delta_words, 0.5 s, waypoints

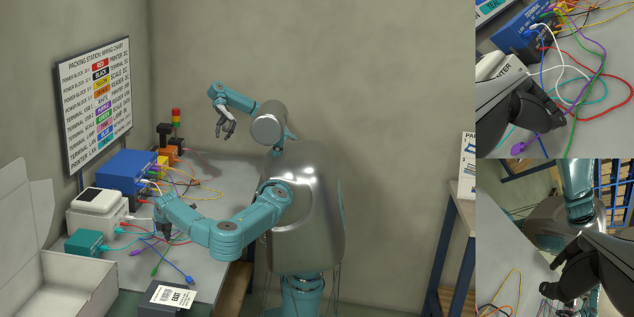R -38 760 2008, -31 82 -49, 85 0 -53, 15, tips 15 26 124, 15 68 125, 6 44 74. L -212 931 1451, 14 98 10, 58 0 -81, 0, tips 15 -40 125, 17 -50 125, 7 -45 63. Base. Camera 974, 2 40 92, 100 -4 0

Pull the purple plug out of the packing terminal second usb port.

R tipaway 0 open 1t500500500i500499500m500500500 L right 23 up 95 away 19 ccw 4t501485495i502514494m500500500 B500500500
